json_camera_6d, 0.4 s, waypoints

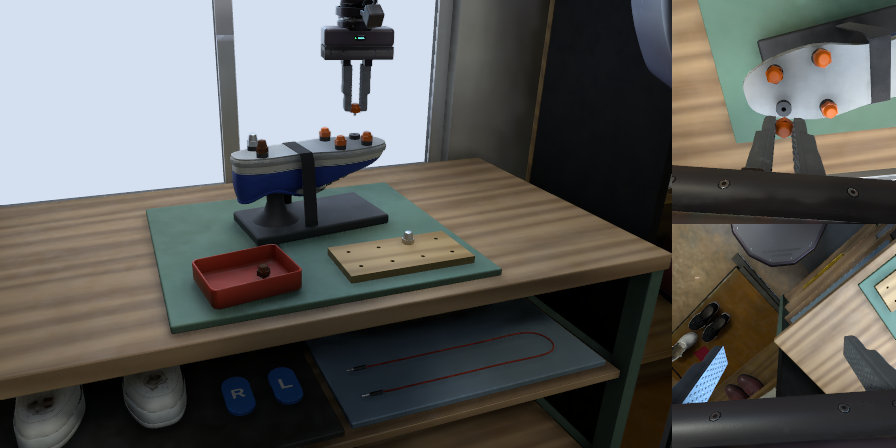R 444 -250 672, -1 92 39, -96 -11 25, 110. L 32 -201 1000, -2 92 39, -99 4 -14, 15. Base. Camera 406, 1 -92 -39
{"right": {"position": [0.444, -0.250, 0.672], "rotation": [-0.275, 0.370, -0.887, -0.961, -0.114, 0.251], "gripper": 0.110}, "left": {"position": [0.032, -0.201, 1.000], "rotation": [0.146, 0.385, -0.911, -0.989, 0.042, -0.141], "gripper": 0.015}, "base": [0.000, 0.000, 0.000]}

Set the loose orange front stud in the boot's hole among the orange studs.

{"right": {"position": [0.445, -0.250, 0.672], "rotation": [-0.276, 0.370, -0.887, -0.961, -0.115, 0.251], "gripper": 0.110}, "left": {"position": [0.031, -0.178, 1.009], "rotation": [0.146, 0.384, -0.912, -0.989, 0.041, -0.141], "gripper": 0.000}, "base": [0.000, 0.000, -0.001]}
